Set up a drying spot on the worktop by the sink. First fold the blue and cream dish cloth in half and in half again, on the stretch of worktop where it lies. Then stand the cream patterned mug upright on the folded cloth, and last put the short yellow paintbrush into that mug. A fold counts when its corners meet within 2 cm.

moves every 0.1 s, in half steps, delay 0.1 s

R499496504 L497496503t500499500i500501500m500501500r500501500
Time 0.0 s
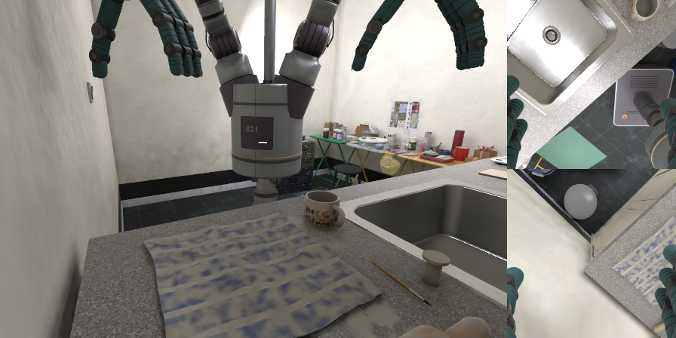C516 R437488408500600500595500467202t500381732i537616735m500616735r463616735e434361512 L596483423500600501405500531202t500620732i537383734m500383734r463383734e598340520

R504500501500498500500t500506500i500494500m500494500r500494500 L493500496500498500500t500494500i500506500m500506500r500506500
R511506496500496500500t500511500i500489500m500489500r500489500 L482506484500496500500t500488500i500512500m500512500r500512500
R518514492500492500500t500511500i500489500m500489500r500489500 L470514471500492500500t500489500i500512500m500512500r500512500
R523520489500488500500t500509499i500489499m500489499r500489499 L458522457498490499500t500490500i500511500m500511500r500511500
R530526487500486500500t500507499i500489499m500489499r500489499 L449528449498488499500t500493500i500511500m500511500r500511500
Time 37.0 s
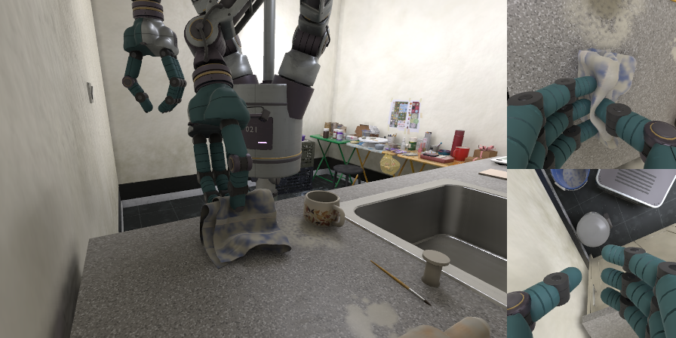C516 R424511464500600500600500502028t500471732i537527734m500527734r463527734e419346546 L491555378519590461541457420001t500518732i537495733m500489735r463500733e544396449

L488524529495500496500
L490524529
L490520526
L489514522r500499500
L495508514t500497498i500495500m500501498r500493501
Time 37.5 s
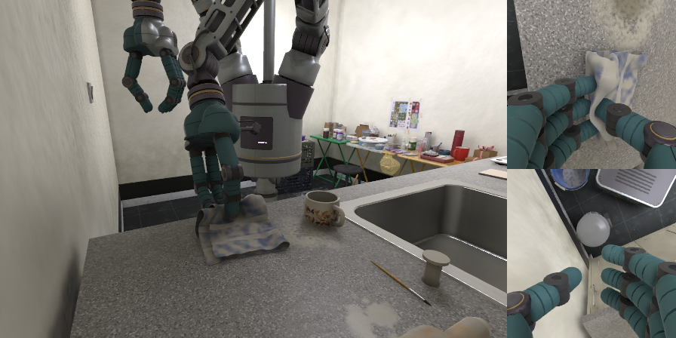C516 R424510464500600500600500502028t500471732i537527734m500527734r463527734e419346546 L487562385522588458540452422001t500518732i537495733m500489735r463500733e534399449

Lt500505499i500485501m500492499r500482502
Lt500511500i500480501m500485499r500480501
L502496501t500513501i500483501m500485500r500480501
Lt500509501i500490501m500490501
hold
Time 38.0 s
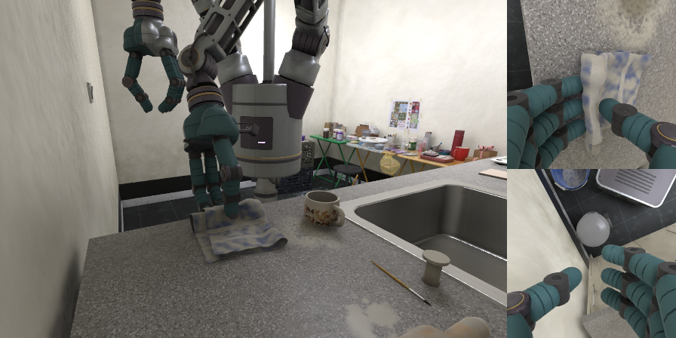C516 R424510464500600499600500502028t500471732i537527734m500527734r463527734e419346546 L487563386522588458540453421024t500528732i537476734m500475734r463478734e533400449

Lt500501500m500499500
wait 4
L504498501
hold
hold
hold
L499484507507500504500
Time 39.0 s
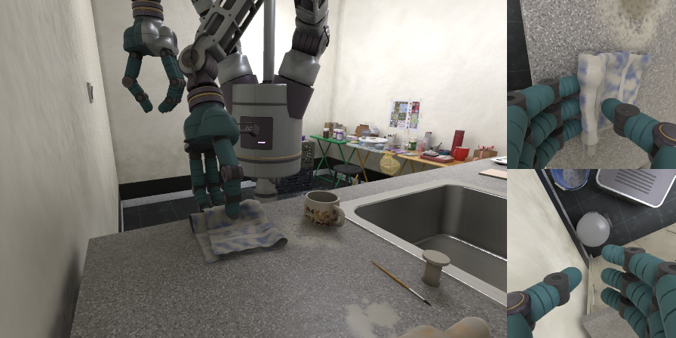C516 R424510464500600500600500502028t500471732i537527734m500527734r463527734e419346546 L487563386522588458540453421029t500530732i537474734m500473734r463473734e533400449

L498470511515500508500
L499454513522500511500
L505444510528500514500t500503500i500497500m500497500r500497500
L514430499532500518500t500509500i500491500m500492500r500491500
L525420490534500519500t500514500i500486500m500486500r500486500e608504489
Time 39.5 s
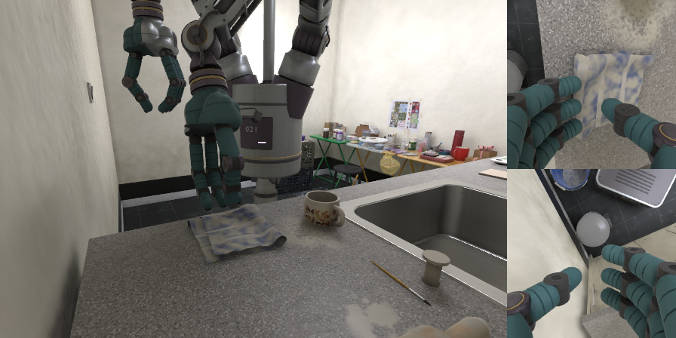C516 R424510464500600500600500502028t500471732i537527734m500527734r463527734e419346546 L486555389515595471543468416029t500530732i537473735m500472734r463473734e545395449

L540422485535498518500t500517500i500483500m500483500r500483500e610518487
L550434486532496518500t500518500i500482500m500482500r500482500
L550458491522486514500t500519500i500482500m500482500r500482500
L545476497510474506500t500519500i500481500m500482500r500481500
L538486502504466501500t500516500i500485500m500485500r500485500
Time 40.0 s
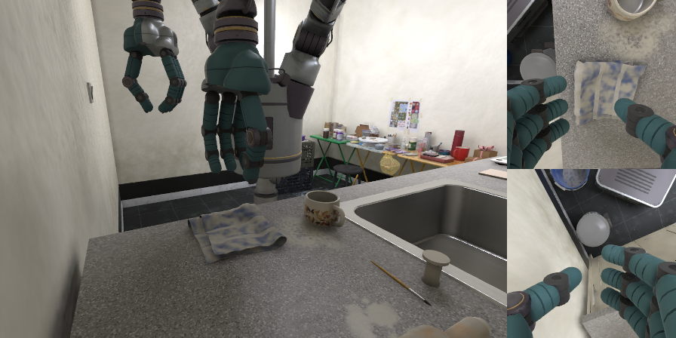C516 R425510464500600500600500502028t500471732i537527734m500527734r463527734e419346546 L496538387501600498549498413075t500552732i537450735m500449735r463450735e570395448

L539488505500464500500i500490500
R499496504 L543494506500464500500
L547496507501464498500r500498500
L549498508501464498500
L549500508500464500500
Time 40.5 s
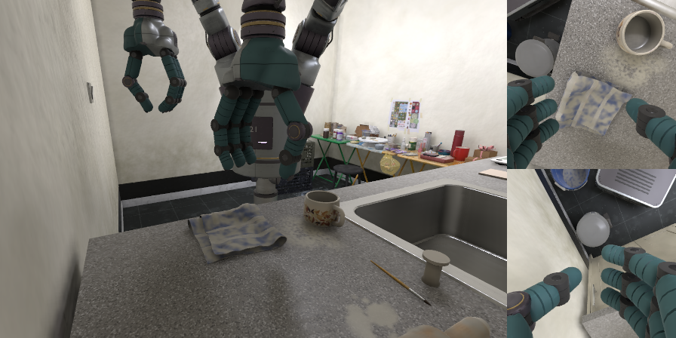C516 R424510464500600500600500502028t500471732i537527734m500527734r463527734e419346546 L507537387500600500575500434104t500567732i537435735m500435735r463435735e576390452

L549500508500464500500
L549500508501464498500
L550500507501466498500
L547502507501466498500
L547502507500464500500
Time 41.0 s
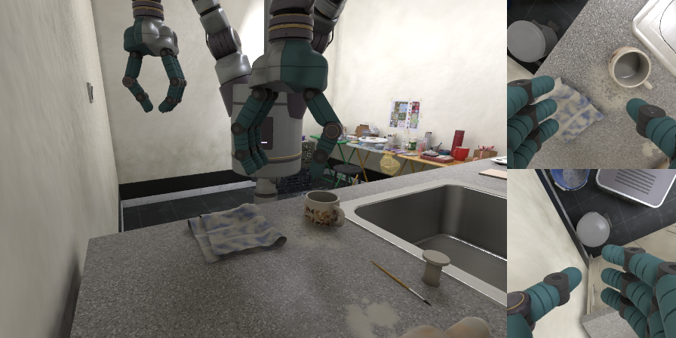C516 R424510464500600500600500502028t500471732i537527734m500527734r463527734e419346546 L520538389500600500593500464105t500568732i537434735m500435735r463434735e581385456

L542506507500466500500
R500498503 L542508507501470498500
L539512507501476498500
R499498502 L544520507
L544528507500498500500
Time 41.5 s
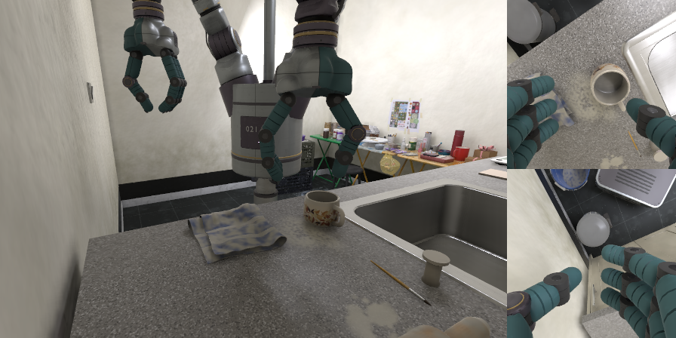C516 R425510464500600500600500502028t500471732i537527734m500527734r463527734e419346546 L532541390500600500600500494105t500568732i537434735m500435735r463434735e585382458

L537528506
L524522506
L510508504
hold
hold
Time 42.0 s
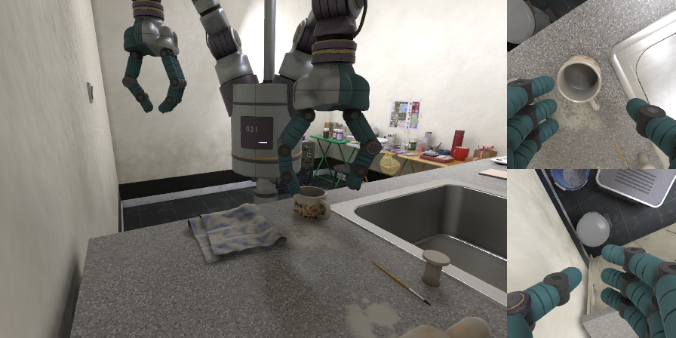C516 R425510464500600500600500502028t500471732i537527734m500527734r463527734e419346546 L540548391500600500600500495105t500568732i537434735m500435735r463434735e589385458

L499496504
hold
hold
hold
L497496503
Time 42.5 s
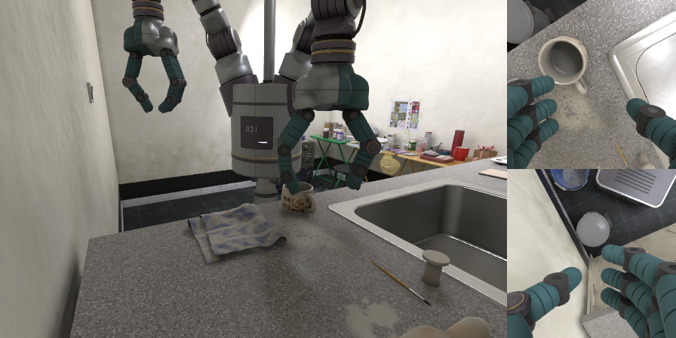C516 R424510464500600500600500502028t500471732i537527734m500527734r463527734e419346546 L540547391500600500600500495105t500568732i537434735m500435735r463434735e588384458

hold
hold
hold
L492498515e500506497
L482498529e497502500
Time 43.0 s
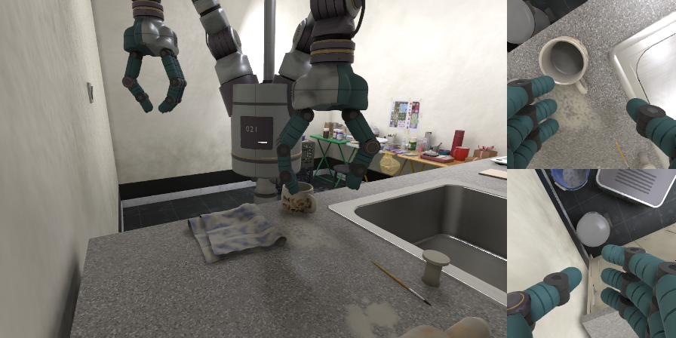C516 R424510464500600500600500502028t500471732i537527734m500527734r463527734e419346546 L540547391500600500600500495105t500568732i537434735m500435735r463434735e588384458

L474498541e489494501
L470496546e483488501
L469498547500502500500e480490501
L470500546
L475498537
